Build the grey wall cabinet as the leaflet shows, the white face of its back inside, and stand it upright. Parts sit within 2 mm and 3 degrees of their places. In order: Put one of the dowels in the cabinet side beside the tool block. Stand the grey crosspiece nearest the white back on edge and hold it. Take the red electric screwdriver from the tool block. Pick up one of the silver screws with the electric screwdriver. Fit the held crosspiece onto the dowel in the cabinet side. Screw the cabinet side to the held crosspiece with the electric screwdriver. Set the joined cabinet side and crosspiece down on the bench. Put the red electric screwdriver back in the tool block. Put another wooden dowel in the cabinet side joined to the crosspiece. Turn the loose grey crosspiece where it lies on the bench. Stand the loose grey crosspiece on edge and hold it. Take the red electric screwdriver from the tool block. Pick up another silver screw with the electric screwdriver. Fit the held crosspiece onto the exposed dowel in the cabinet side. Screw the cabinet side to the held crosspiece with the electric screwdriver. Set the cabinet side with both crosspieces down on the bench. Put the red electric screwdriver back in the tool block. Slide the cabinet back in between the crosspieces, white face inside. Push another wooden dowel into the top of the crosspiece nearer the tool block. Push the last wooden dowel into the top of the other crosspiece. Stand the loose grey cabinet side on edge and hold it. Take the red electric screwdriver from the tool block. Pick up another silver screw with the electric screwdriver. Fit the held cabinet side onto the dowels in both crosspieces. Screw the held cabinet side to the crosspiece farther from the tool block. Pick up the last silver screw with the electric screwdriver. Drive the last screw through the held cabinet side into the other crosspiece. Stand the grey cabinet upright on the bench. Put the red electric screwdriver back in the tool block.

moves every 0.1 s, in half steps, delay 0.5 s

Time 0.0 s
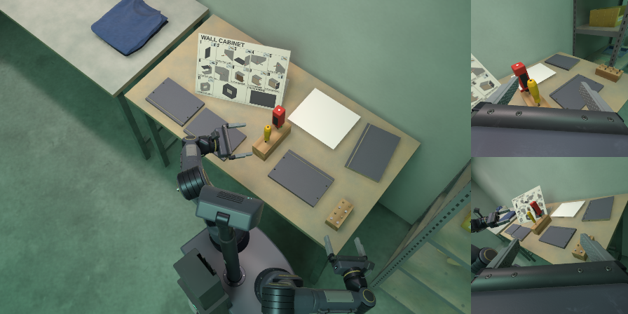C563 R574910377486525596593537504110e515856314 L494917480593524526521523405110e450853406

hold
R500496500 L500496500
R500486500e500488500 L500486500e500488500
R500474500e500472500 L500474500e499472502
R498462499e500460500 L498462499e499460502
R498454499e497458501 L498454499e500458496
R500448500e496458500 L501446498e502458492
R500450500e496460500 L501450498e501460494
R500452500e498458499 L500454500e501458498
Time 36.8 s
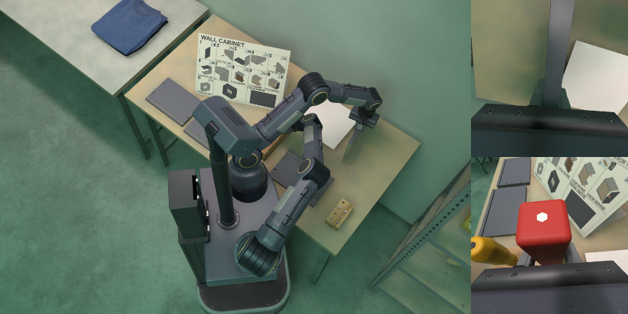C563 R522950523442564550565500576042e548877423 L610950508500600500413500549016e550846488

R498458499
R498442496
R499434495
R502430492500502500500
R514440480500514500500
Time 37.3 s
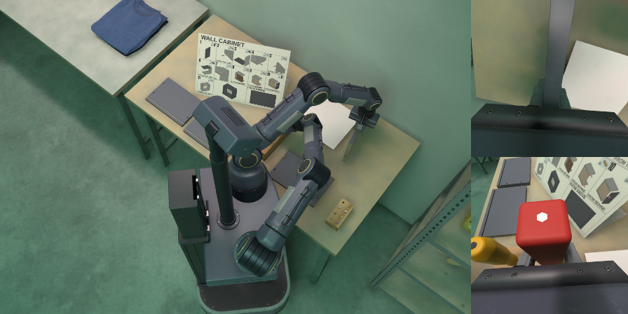C563 R522949523442564550565500576042e549877423 L610950508500600500413500549016e550846488

R528456463500526500500
R545474443500538500500
R557488429500550500500
R565494420500554500500
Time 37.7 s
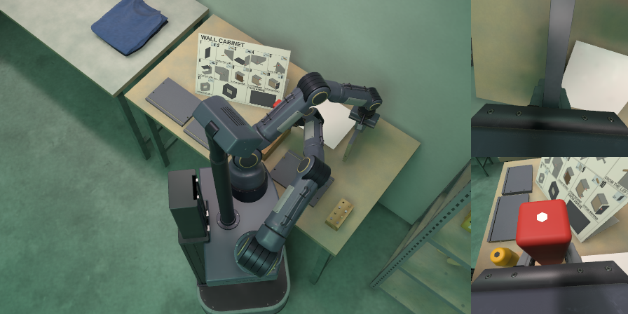C563 R522937522442564550565500576042e548870421 L610950508500600500413500549016e550846488

R564496417500554500500
R565496415498556499500
R563496419498556499500
R564496417500556500500
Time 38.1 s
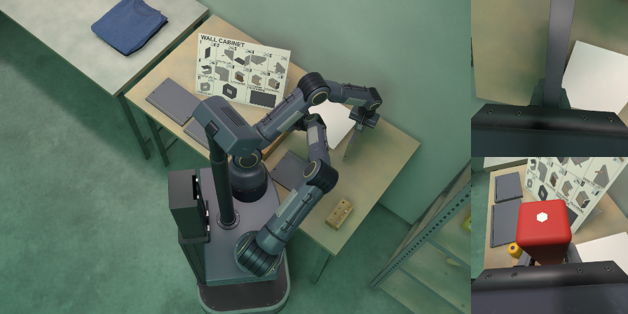C563 R530930514455564562581499559042e551856411 L610950508500600500413500549016e550846488

R564498417500554500500
R565498415500554500500e500478449
R565496413501556498500e493476457
R565494413499556497500e489478463
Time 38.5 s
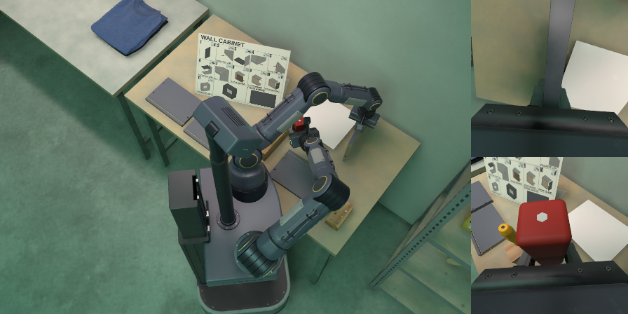C563 R544929496484564575598500521042e556844392 L610950508499600500413500549016e550846488

R564496414498556499500e487480471
R565496413500556500500e484480477
R563496412500554500500e483482481
R564496410500556500500e484486484
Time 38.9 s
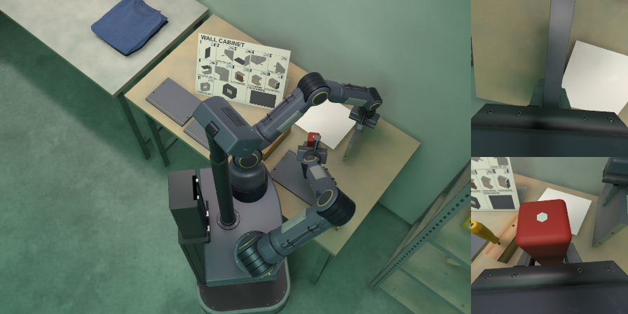C563 R559929478516564576598500479042e558839378 L611950508500600500413500549016e550846488

R561496411500556500500e486488488
R562494409501556498500e490490490
R560496408501556498500e492494493
R556500412500552500500
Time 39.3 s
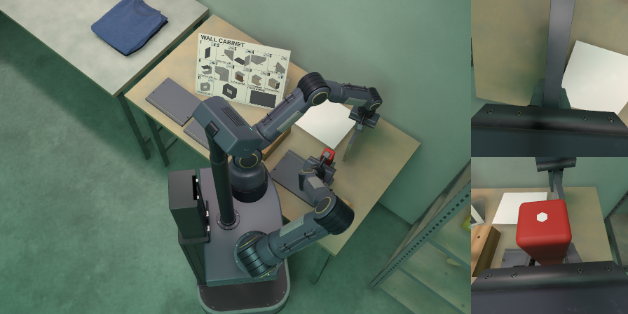C563 R573928459545564562581500441042e555834370 L610950508500600500413500549016e550846488

R549504424500546500500
R534518450500532500500
R515532474500518500500
R505530491
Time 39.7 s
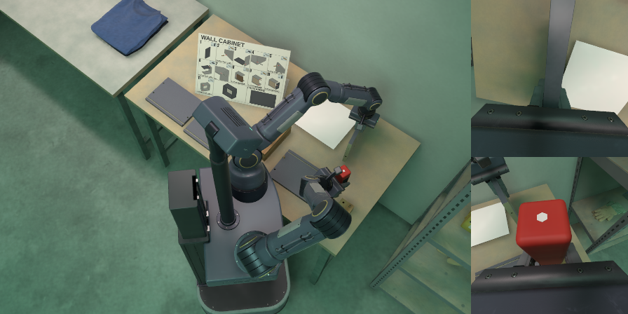C563 R587928439567563539550500413042e552831366 L610950508500600500413500549016e550846488

R501520498
hold
R497502498
hold
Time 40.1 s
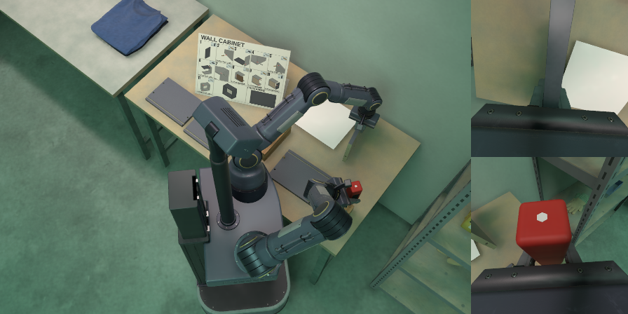C563 R596931425575564518523500403042e553831366 L610950508500600500413500549016e550846488

hold
R498500499501500498500
R499506497501502498500
R499510497
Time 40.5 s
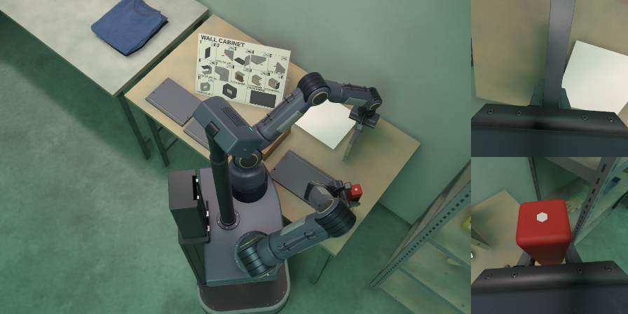C563 R596935424575564517522500402042e556835369 L610950508500600500413500549016e550846488

R498510499
R498510499
R498512496
R498518496
R498524496
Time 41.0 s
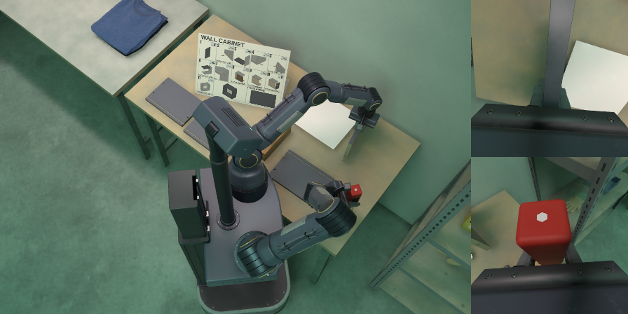C563 R596936424576563516521500402042e557835369 L610950508500600500413500549016e550846488

R500528496
hold
R501520494
R499510495
